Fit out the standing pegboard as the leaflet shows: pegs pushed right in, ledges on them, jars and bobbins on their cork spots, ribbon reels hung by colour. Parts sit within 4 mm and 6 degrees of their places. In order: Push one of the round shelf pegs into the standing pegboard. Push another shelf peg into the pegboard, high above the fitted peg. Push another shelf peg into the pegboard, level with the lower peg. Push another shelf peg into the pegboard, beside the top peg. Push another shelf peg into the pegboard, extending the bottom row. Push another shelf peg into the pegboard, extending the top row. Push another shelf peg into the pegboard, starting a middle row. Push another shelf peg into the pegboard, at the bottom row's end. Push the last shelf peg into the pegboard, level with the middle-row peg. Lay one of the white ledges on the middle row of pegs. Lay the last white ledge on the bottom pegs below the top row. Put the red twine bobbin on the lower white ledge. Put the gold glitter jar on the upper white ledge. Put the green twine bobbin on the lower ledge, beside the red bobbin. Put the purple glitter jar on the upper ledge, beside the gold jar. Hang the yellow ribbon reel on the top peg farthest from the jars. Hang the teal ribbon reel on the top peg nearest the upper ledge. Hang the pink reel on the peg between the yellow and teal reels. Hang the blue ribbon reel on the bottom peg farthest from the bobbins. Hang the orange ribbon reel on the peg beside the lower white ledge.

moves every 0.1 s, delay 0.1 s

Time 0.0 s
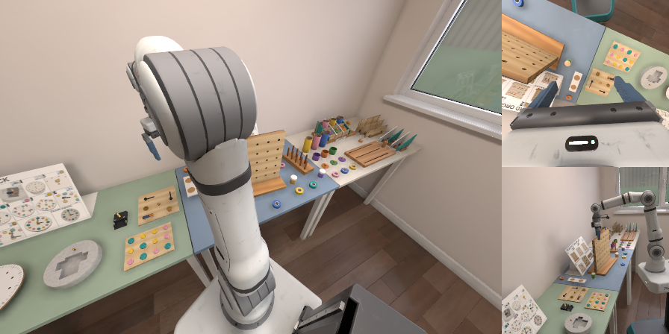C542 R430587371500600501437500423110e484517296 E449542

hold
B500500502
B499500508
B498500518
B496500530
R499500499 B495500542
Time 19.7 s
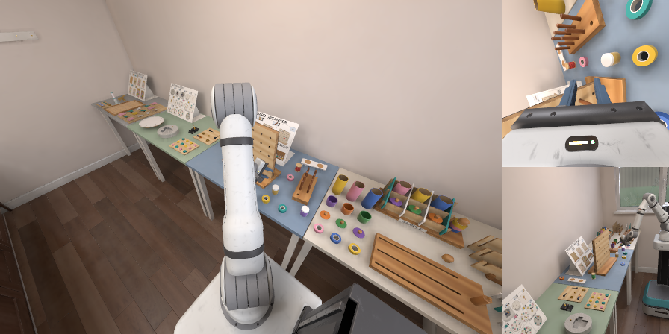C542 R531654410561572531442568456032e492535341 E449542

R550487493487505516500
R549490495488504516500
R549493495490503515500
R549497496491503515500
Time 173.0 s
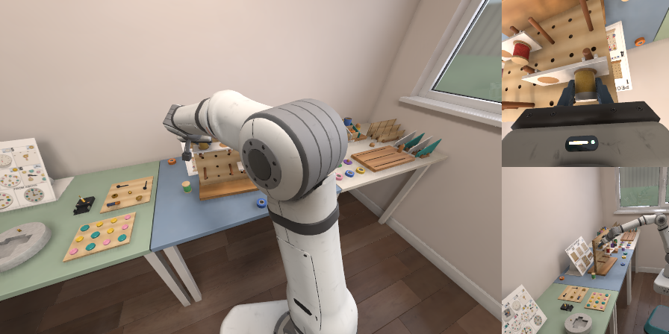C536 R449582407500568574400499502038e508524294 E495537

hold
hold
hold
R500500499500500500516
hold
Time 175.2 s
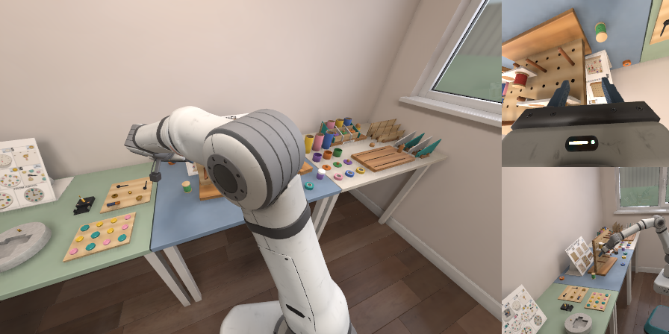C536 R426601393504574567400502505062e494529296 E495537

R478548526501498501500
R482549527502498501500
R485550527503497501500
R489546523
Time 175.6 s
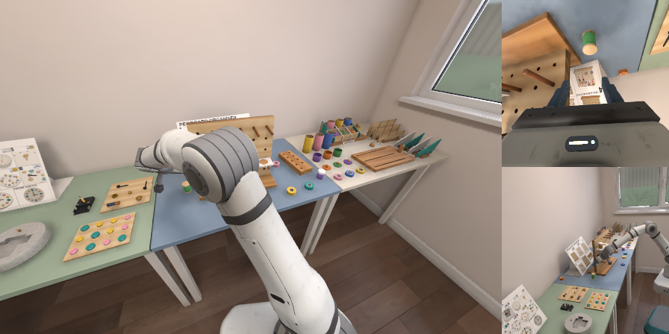C536 R418623404502572569400501502062e482540307 E495537

R494539516502498501500
R497528509
R499517503
R500508501
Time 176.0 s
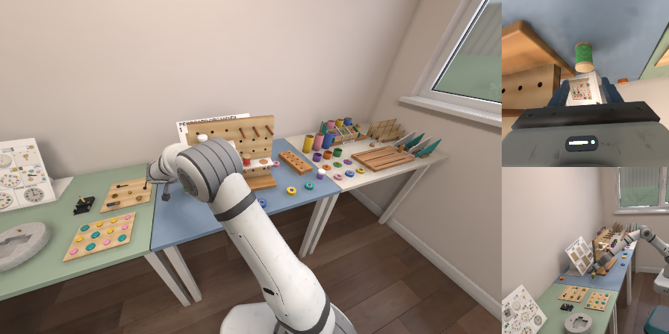C536 R417633408501571571400500501062e478546313 E495537

hold
hold
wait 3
R500503500
R500507501
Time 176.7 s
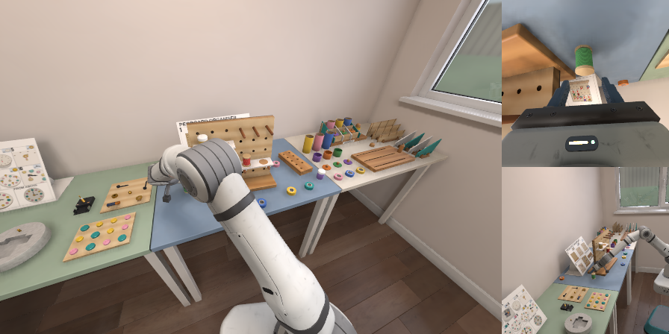C536 R417634408500571571400500500062e477547313 E495537

R500513502
R500517502
R500520501
R500520501
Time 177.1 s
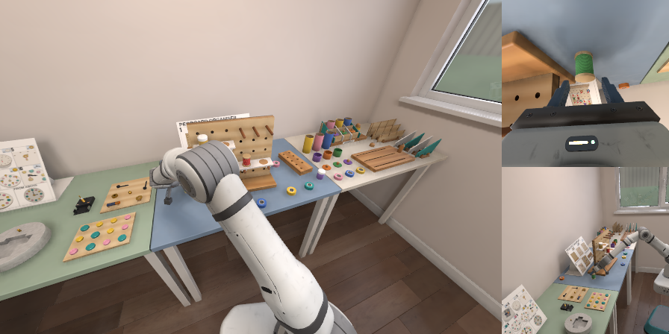C536 R417640409500571571400500501062e475550315 E495537

R500517500
R500514500
R500509500
R500504500
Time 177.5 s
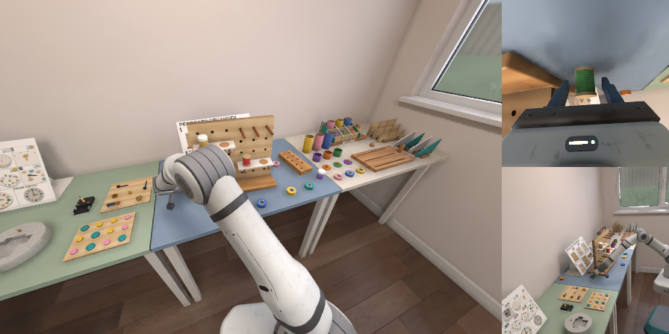C536 R417647409500571571400500500062e474553317 E495537

hold
hold
R500500500500500500460
R500500500500500500460
R500500500500500500460
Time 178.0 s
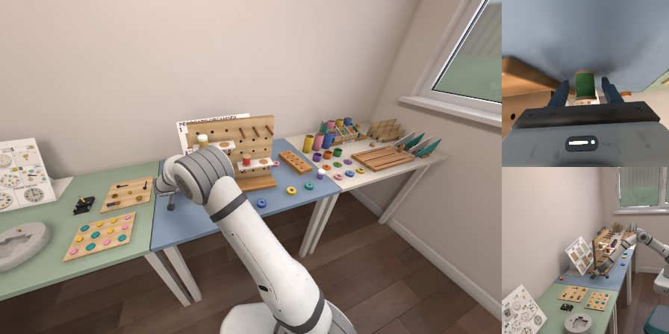C536 R417648409500571571400500500061e473553317 E495537

R500500500500500500460
R500500500500500500460
R500500500500500500462
hold
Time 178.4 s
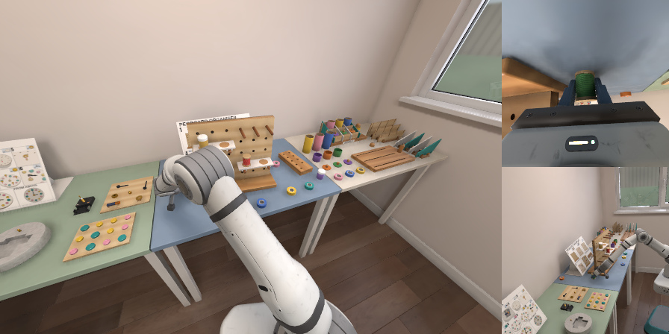C536 R417648409500571571400500500035e473553317 E495537

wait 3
R500496500
R500491499
R501482498
R503474496
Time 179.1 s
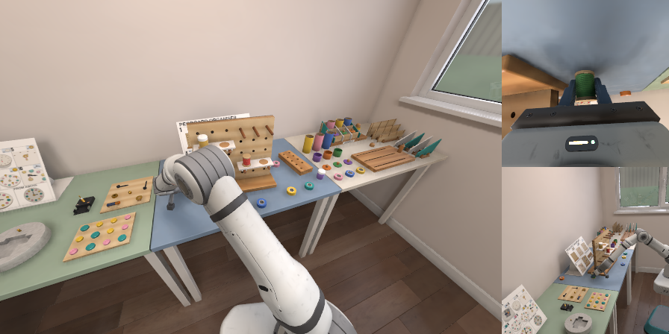C536 R417646409500571571400500500034e475551316 E495537

R508466489498498499500
R513460481496495498500
R521455474494493497500
R529454471493491496500
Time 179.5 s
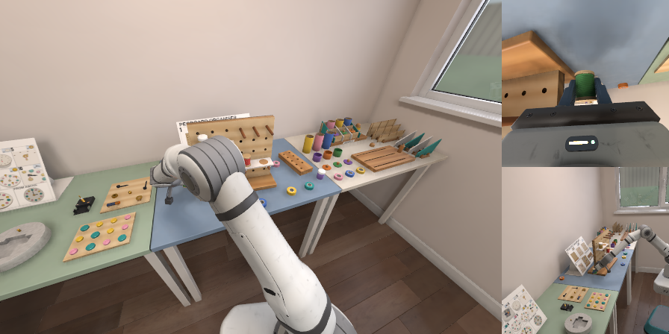C536 R421630403498573568400502495034e485539308 E495537

R538459472491489496500
R545464476490487496500
R552472483491486497500
R557478489492486498500
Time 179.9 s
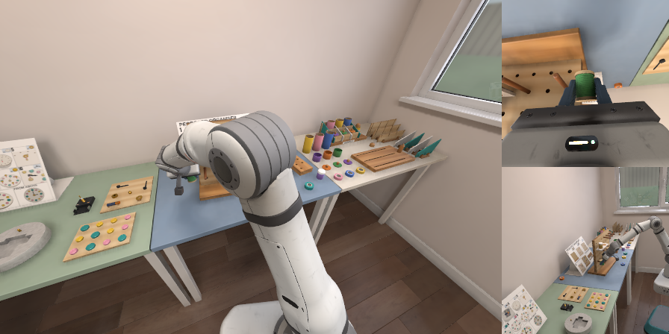C536 R438613391491581557403505477034e504526295 E495537

R560484496494486499500
R561487501495487501500
R562489506497488502500
R561489509500489502500
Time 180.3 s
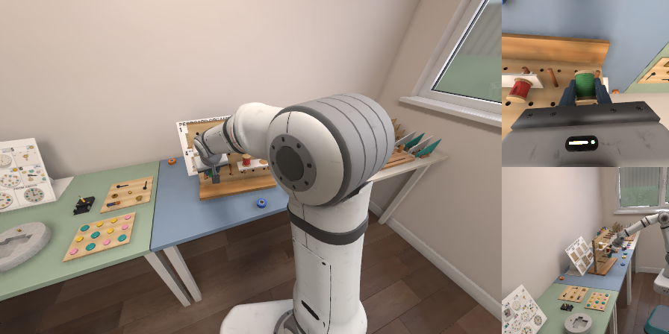C536 R467606390478586547410502456034e520520287 E495537

R560489512502490503500
R559488515503490504500
R558488520505490505500
R556491524507491505500
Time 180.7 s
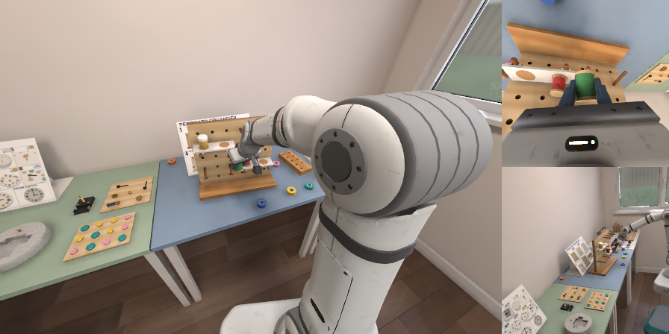C536 R493601397466582547418499443034e528519284 E495537

R550497531509491506500
R542502536511491506500
R529510535510493505500
R516513530508495504500
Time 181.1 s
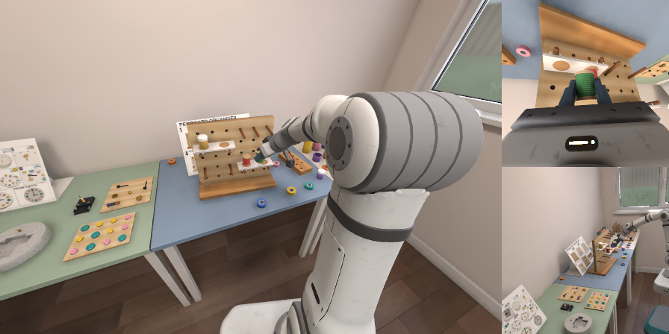C536 R511601409454572552425500433034e533522295 E495537

R506512520505498502500
R501508511
R499503503
hold
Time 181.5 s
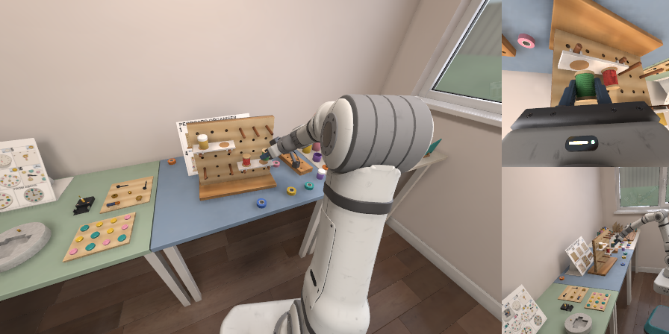C536 R514605417451568554427502431034e534524302 E495537

hold
hold
hold
R499502502
R499504505
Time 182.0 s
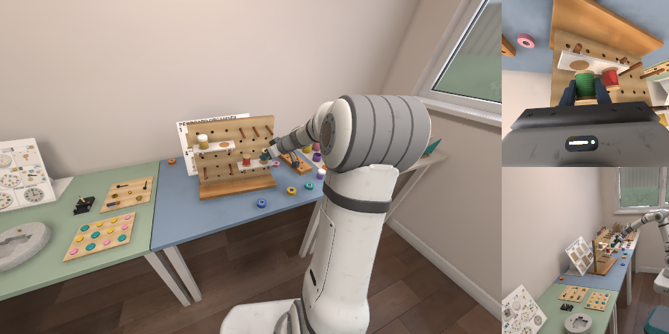C536 R513606417451568554427502431034e534524302 E495537

R498507508
R498509510
R498510510501500500500
R498510507
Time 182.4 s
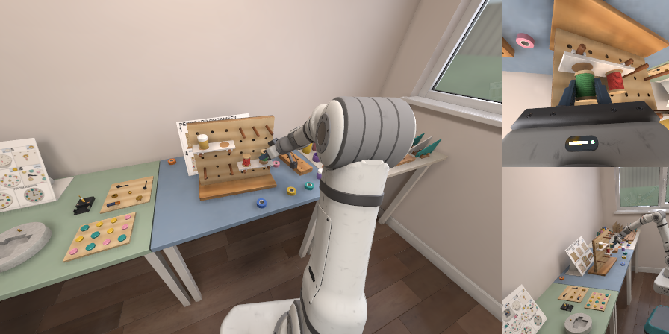C536 R512610421451568555427503431034e534526307 E495537

R499508504
R499506502
R500504501
R500502500
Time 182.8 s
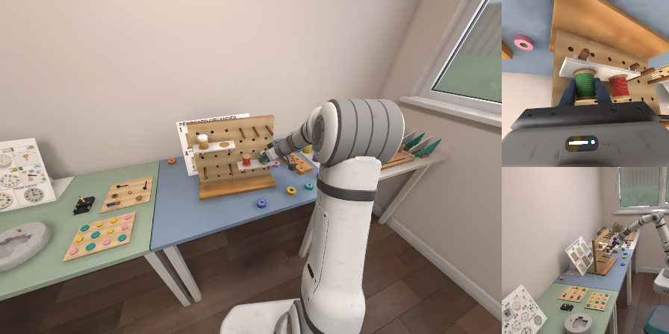C536 R512612422451568555427503431034e534527309 E495537

hold
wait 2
R500500500500500500520
hold
hold
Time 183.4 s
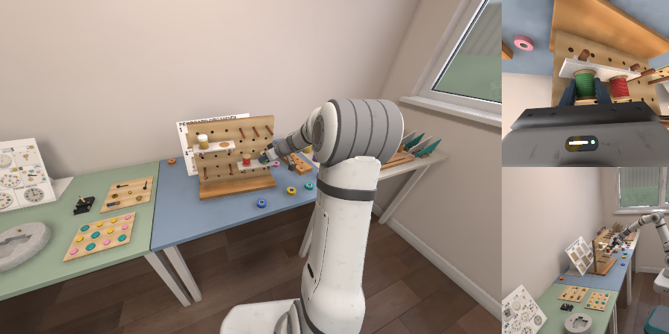C536 R512613422451567555427503431035e534527309 E495537

hold
hold
hold
R501498498
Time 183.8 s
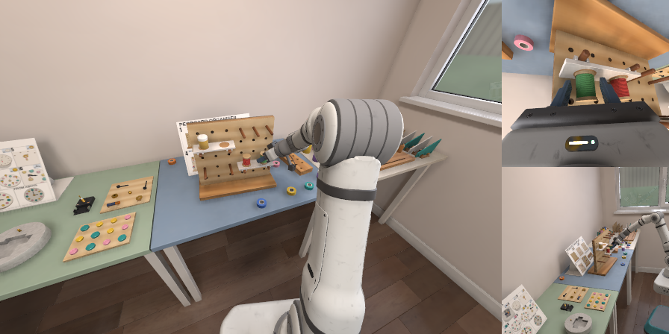C536 R512613422451568555427503431054e534527309 E495537

R504495495
R509489491
R514483486499500500500
R522480484497499500508
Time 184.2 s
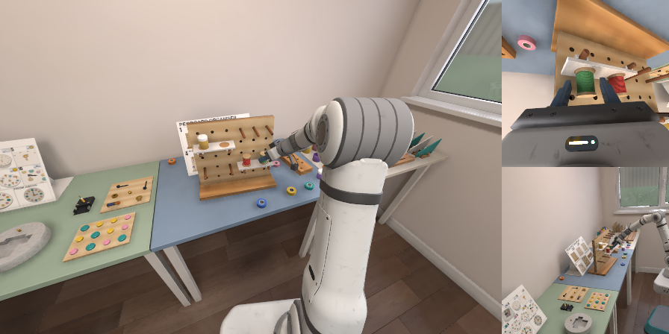C536 R517607417451568554427502431054e535525304 E495537

R533482486495499499500
R545490494493499498500
R555499502492499498500
R561507510493500498500
